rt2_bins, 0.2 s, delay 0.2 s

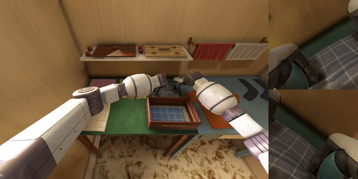R 831 -365 21, 1 0 -100, 100 10 1, 14, tips 21 33 154, 30 67 155, 6 67 155. L 817 -185 21, 2 0 -100, -100 -9 -2, 23, tips 21 -25 153, 30 -70 155, 6 -67 155. Base. Head 0 46. Camera 186 0 683, 70 0 -72, 0 -100 0

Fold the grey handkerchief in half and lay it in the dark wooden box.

0 128 128 128 128 128 128 255 128 131 127 128 127 127 128 127 128 128 128 129 128 128 128 223 128 125 128 128 129 128 128 126 127 128 128 128 128 128
